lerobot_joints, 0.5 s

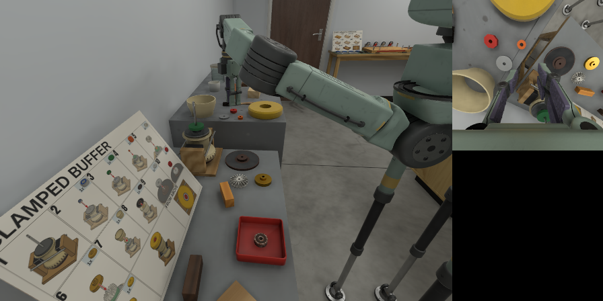R joints 1 115 86 79 66 98 69, 630 -384 200, 0 1 -100, -48 88 1, 38. Torso joints 612. Camera 620 438 470, 4 -85 -52, -100 -3 -4
{"j1.pos": 0.6, "j2.pos": 114.6, "j3.pos": 86.2, "j4.pos": 79.5, "j5.pos": 66.4, "j6.pos": 98.4, "j7.pos": 68.8, "grip.pos": 31, "t1.pos": 612.3}

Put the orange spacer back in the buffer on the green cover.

{"j1.pos": 4.7, "j2.pos": 111.9, "j3.pos": 88.8, "j4.pos": 83.0, "j5.pos": 68.3, "j6.pos": 94.0, "j7.pos": 62.8, "grip.pos": 31, "t1.pos": 612.3}
